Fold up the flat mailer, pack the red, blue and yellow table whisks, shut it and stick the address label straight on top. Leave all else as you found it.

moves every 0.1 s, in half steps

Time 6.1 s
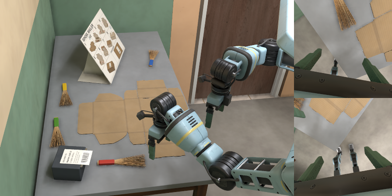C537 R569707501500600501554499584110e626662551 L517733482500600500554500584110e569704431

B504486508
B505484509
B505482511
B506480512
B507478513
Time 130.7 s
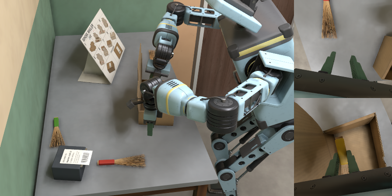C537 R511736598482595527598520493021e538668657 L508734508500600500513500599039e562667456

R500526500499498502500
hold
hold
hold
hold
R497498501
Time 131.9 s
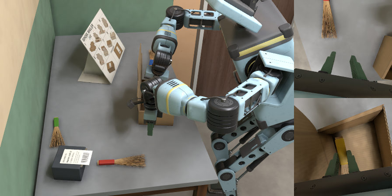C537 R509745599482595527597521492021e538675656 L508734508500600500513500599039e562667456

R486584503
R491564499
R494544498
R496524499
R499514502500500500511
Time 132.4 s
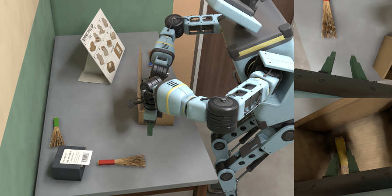C537 R507761599482595527597521492021e538684654 L508734508500600500513500599039e562667456

hold
R503502499
hold
hold
hold
R507454500 L489504495499524497500
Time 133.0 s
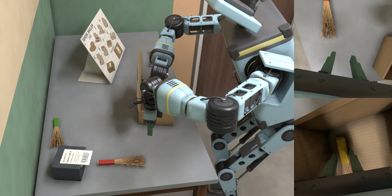C537 R506761599481594527597521492032e538684654 L508734508500600500513500599039e562667456

R514408500 L476508488498550496503
R514382500 L472510488499560494500
R518390505498500499503e501434520 L473510486499560494500
R524418536497502498500 L471508485498560496500e481504516
R531452570496502495500 L471508485497560498500
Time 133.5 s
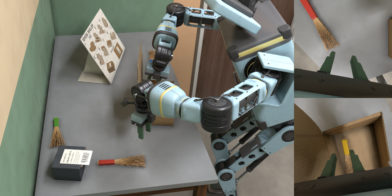C537 R511736602482595526597521492035e539669661 L501737505504600498560499580042e558669459

R534476594493500493500 L469506488497560498500
R536496606491500492505 L472512488495560497500
R533500610492500494500 L471510485495560497503
R529500610492500494503 L471510485494560498500e487498515
R516500611492500494500 L470510484496560499500
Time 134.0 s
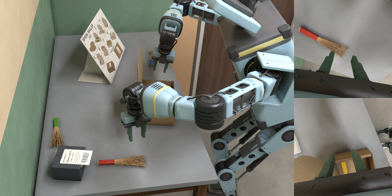C537 R520733629487597518598515491043e551668692 L493739501504600491593500537045e554670464

R505502613493500493503 L469508486496560499500
R490502612491500492500e577502582 L469510486496560499500
R481500611492502494500 L469510486494560501500
R477500611492502494500 L469510486494560501503
R474502611492500494500 L470510487494560501500
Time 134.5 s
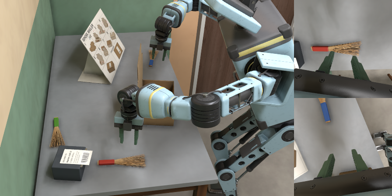C537 R519734660493599510599508489046e572670712 L485741497498599486598500482048e551671467

R472500610492500494500 L469508488493560503500e497498505
R474502611492500494503 L468510487495560504500e498496503
R475510609492500494500 L468508487496560502500
R477524603493500495500 L468508487496560502500
R480554581495500497500e505512503 L468510490497560505500
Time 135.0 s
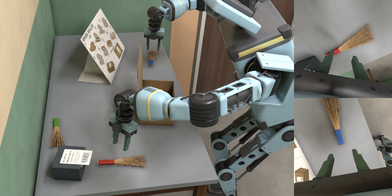C537 R512736689498600502599502489049e583673719 L476744494487598486574499432048e550672468

R487576554497500498500 L466510489497560505500
R493558527 L469510488497560505500
L468510490498560506500
L469508488498560506500
L472508491499556504500e499508502
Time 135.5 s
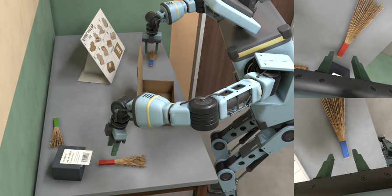C537 R510747696500600500599501489049e582676719 L468746491477597493527500404048e550676467

L482506495501536503500
hold
hold
hold
hold
hold
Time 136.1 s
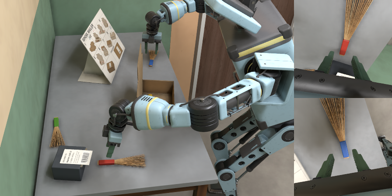C537 R511747696499600500599501489049e582676719 L465747490475597497512500401048e550676468

L506538499500502500496
L511572498500502500494
L511574498
L503550499499500502496
L500532500
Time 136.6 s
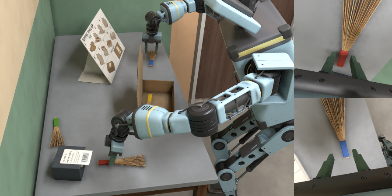C537 R510747696499600500599501489049e582676719 L467760490474597497511500401038e550683468

L500522500500500500494
L500510500
L500504500500500500494
hold
L502500501500500500494
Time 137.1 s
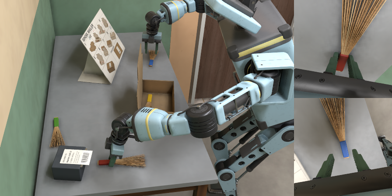C537 R510747696499600500599501489049e582676719 L467763490474597497511500401026e550684469

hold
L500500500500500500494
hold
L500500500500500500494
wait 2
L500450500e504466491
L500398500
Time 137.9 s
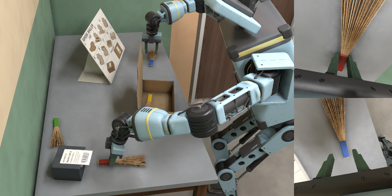C537 R510747696500600500599500489049e582676719 L467760490474597497511500401021e550682468

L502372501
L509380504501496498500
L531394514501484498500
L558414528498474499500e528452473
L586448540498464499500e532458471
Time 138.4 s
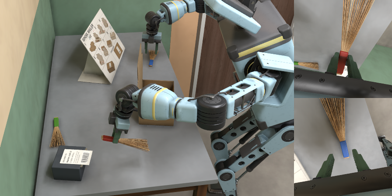C537 R510747696499600500599501489049e582676719 L474730493475597495521500402022e556668462

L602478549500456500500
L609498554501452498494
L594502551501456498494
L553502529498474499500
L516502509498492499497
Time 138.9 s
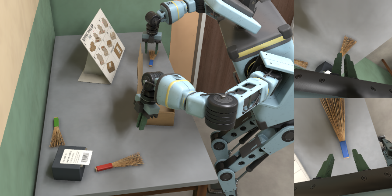C537 R511747696499600500599501489049e582676719 L497727505478596486554500416009e561664457

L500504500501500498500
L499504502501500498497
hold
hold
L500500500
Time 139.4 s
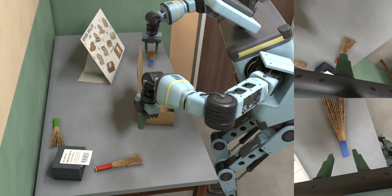C537 R510747696499600500599501489049e582676719 L497728505478597486554500416000e561664457

L482510490500502500518
L450528470500506500500
L428542457500510500536
L419546451500510500500
L419546451502510501520
